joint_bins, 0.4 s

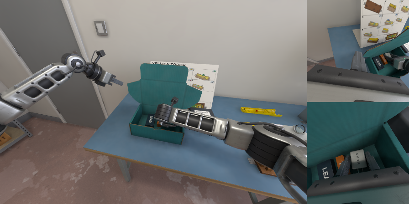R joints 71 4 -89 80 -149 84 88, 549 31 823, 63 -9 -77, -14 -99 0, 46. L joints 57 64 -40 98 -99 61 -3, 568 305 1010, 67 -37 -64, -49 -87 0, 0. Torso joints 353. Base. Camera 125 20 1243, 79 19 -58, 23 -97 0

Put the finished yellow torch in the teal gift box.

140 130 138 139 139 143 123 107 128 128 128 128 128 128 128 0 128 128 128 128
